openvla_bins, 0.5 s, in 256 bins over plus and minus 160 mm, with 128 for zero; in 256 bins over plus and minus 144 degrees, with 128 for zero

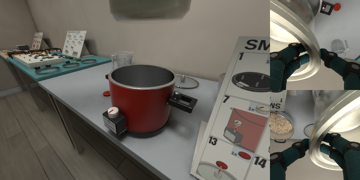R 109 -254 158, 17 62 77, -90 -22 38, 11, tips 0 -14 145, 12 14 147, -12 14 146. L -55 -288 228, 20 62 76, -90 -19 39, 11, tips 0 14 145, 12 -15 146, -12 -14 146. Base. Head 20 29. Camera 272, 0 -87 -48

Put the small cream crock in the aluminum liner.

126 152 140 128 128 128 0 128 128 128 128 128 128 128 128 128 126 152 140 128 128 128 1 128 128 128 128 128 128 128 128 128 128 128 128 128 128
